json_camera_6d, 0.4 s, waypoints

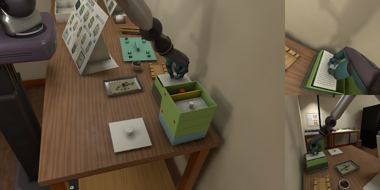R 132 -80 866, -3 74 67, 99 -8 13, 4, tips 14 35 124, 24 54 126, 6 56 125, -10 43 56, -22 41 51. Base. Camera 625, 6 -74 -67
{"arm": {"position": [0.132, -0.080, 0.866], "rotation": [-0.145, -0.666, 0.732, 0.989, -0.078, 0.126], "gripper": 0.004, "thumb": [0.014, 0.035, 0.124], "index": [0.024, 0.054, 0.126], "middle": [0.006, 0.056, 0.125], "ring": [-0.010, 0.043, 0.056], "little": [-0.022, 0.041, 0.051]}, "base": [0.000, 0.000, 0.000]}

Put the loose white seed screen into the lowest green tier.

{"arm": {"position": [0.129, -0.059, 0.886], "rotation": [-0.146, -0.663, 0.734, 0.989, -0.077, 0.127], "gripper": 0.000, "thumb": [0.015, 0.045, 0.121], "index": [0.022, 0.048, 0.124], "middle": [0.006, 0.051, 0.123], "ring": [-0.011, 0.044, 0.055], "little": [-0.021, 0.041, 0.051]}, "base": [0.000, 0.000, 0.000]}
